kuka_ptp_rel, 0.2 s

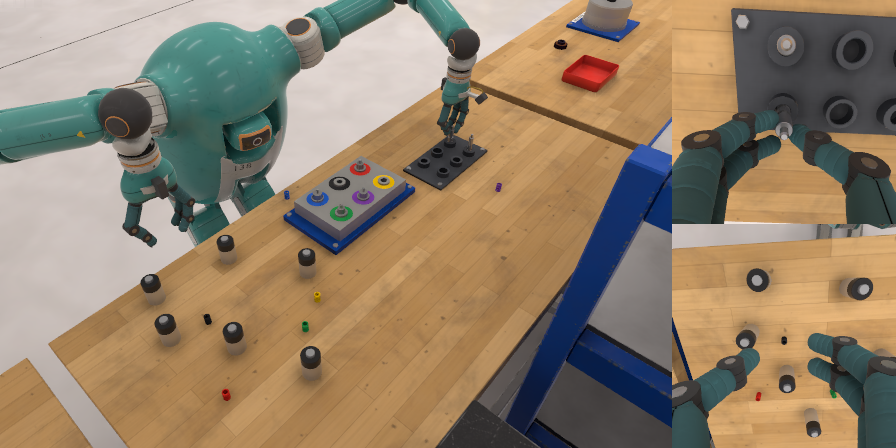R joints 140 106 -91 116 116 -104 -51, 379 -367 1070, -1 0 -100, -3 100 0, 40, tips 0 -29 146, 12 28 146, -12 28 146. L joints 107 105 -87 109 -77 81 -62, 432 432 920, -1 0 -100, 3 -100 0, 6, tips 0 13 145, 12 -12 146, -12 -10 145. Torso joints 408. Base. Camera 1052 -603 1700, -52 50 -70, 71 71 -2

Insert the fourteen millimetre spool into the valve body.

L: GRIP(0.0)
L: SET_thumb({thumb_x 0.0, thumb_y -1.2, thumb_z -0.3})
L: SET_index({index_x 0.0, index_y 1.7, index_z -0.6})
L: SET_middle({middle_x 0.0, middle_y 2.2, middle_z -1.4})
